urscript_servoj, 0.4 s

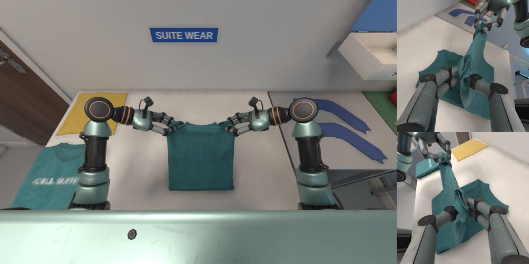R joints 6 20 120 74 -95 56, 438 -112 1008, 13 81 -57, 92 -31 -23, 2, tips 0 -8 143, 12 9 145, -12 12 146. L joints 7 14 121 70 -98 55, 439 94 1009, 13 -81 -57, -93 -30 22, 1, tips 0 8 143, 12 -8 145, -12 -10 146. Torso joints 733. Base. Head 0 58. Camera 122 0 1480, 53 0 -85, 0 -100 0
servoj([0.1133, 0.3448, 2.1021, 1.2932, -1.6540, 0.9749]) # right
rq_move(252) # right
set_thumb([0.000, -0.008, 0.143]) # right
set_index([0.012, 0.009, 0.145]) # right
set_middle([-0.012, 0.012, 0.146]) # right
servoj([0.1271, 0.2518, 2.1048, 1.2211, -1.7091, 0.9655]) # left
rq_move(253) # left
set_thumb([0.000, 0.008, 0.143]) # left
set_index([0.012, -0.008, 0.145]) # left
set_middle([-0.012, -0.010, 0.146]) # left
set_torso([0.733])
set_base([0.000, 0.000, 0.0000])
set_head([-0.0008, 1.0113])

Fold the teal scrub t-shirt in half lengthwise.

servoj([0.1715, 0.2714, 1.9440, 1.2302, -1.6869, 1.0947]) # right
rq_move(255) # right
set_thumb([0.000, 0.002, 0.138]) # right
set_index([0.012, 0.001, 0.142]) # right
set_middle([-0.012, 0.001, 0.142]) # right
servoj([0.1843, 0.2004, 1.9408, 1.1736, -1.7226, 1.0819]) # left
rq_move(255) # left
set_thumb([0.000, -0.002, 0.138]) # left
set_index([0.012, -0.001, 0.142]) # left
set_middle([-0.012, 0.000, 0.141]) # left
